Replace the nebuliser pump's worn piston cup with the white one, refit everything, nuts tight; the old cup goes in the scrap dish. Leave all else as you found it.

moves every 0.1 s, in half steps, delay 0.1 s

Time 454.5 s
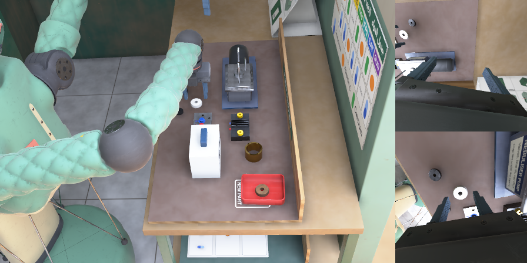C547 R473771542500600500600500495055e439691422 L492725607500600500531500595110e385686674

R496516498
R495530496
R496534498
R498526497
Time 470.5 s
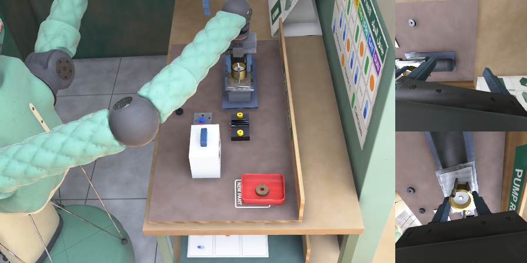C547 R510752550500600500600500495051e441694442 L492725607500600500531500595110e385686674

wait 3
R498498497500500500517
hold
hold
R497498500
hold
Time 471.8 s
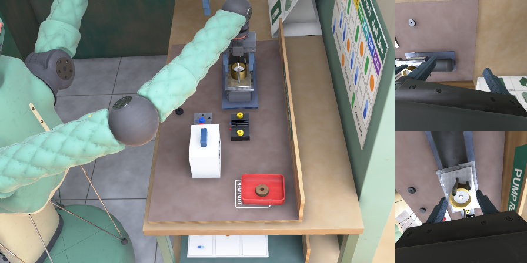C547 R510749550500600500600500495068e441692442 L492725607500600500531500595110e385686674

R495430496500484500540
R493432493500476500540
R490432490500468500540
R485434486500464500539
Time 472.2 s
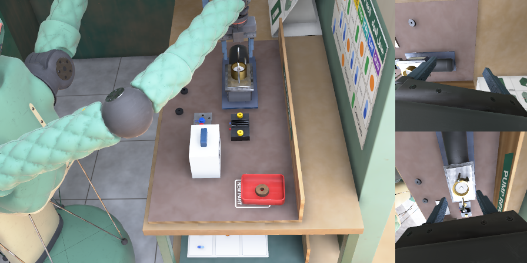C547 R509736549500600500600500506071e439687443 L492725607500600500531500595110e385686674

R476440478502462499500
R467452467500462500500
R460472458500464500500
R456496456500464500500
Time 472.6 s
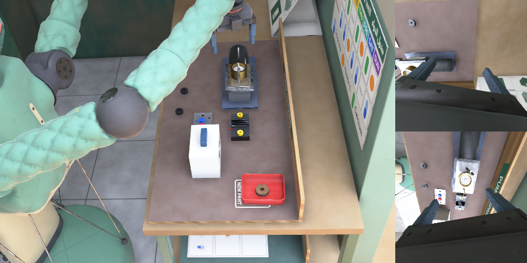C547 R505724545500600500595500532110e437683438 L492725607500600500531500595110e385686674

R456518453500462500500
R460532458500462500500
R463540462500464500500e508528457
R463544465500464500500e509530461
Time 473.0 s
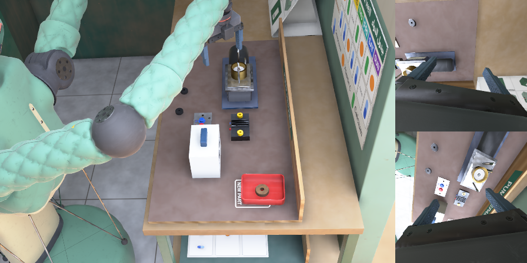C547 R497727536501600500582499557110e437684424 L492725607500600500531500595110e385686674

R464546467498464501500e509536464
R467548467500464503500e510542466
R468550469501462502500
R471550469500462500500
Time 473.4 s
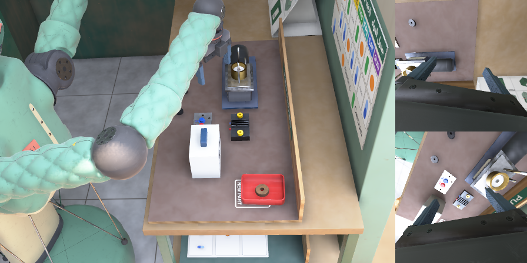C547 R490737529500600500565500576110e437690414 L491725607500600500531500595110e385687674

R471554469500462500500
R472552471500464500500
R472554471500464500500
R473554473500464500500
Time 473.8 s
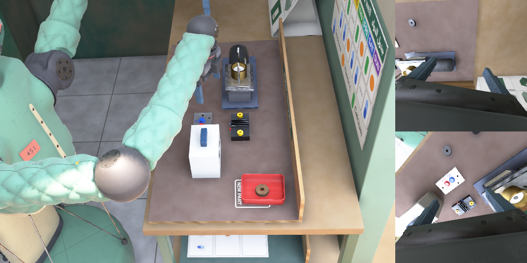C547 R484748523500600500542500591110e438697405 L492725607500600500531500595110e385687674

R474556474500464500500
R475556476500464500500
R479550481498470501500e506536488
R485540486498478501500e505526494
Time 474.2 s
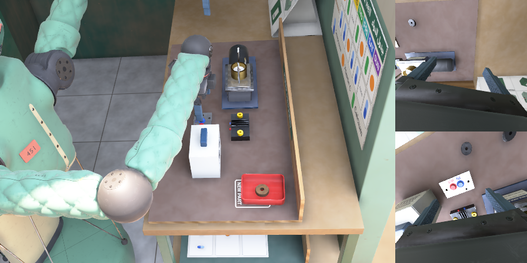C547 R479761518500600500516500599110e439706398 L492725607500600500531500595110e385687674

R490528493500486500500
R495520496
R498512497
hold
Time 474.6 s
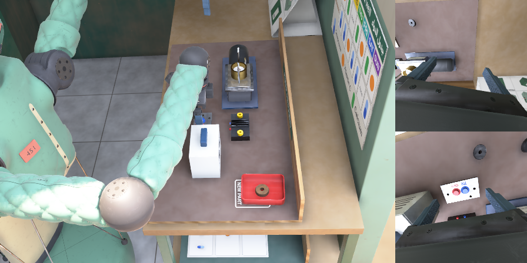C547 R477768516500600500505500600110e439710396 L492725607500600500531500595110e385687674

R497498500
hold
R497496500
hold
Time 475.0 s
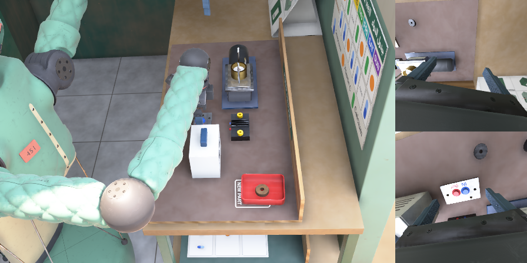C547 R477769516500600500505500600110e439710396 L492725607500600500531500595110e385687674

hold
R497512500
R497528500
R497536500
R497532500
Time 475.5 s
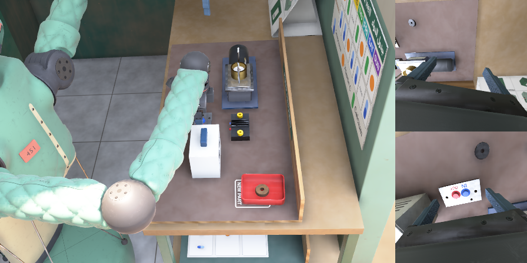C547 R477773516500600500505500600110e439712396 L492725607500600500531500595110e385687674

R497524500
R496518498
hold
hold
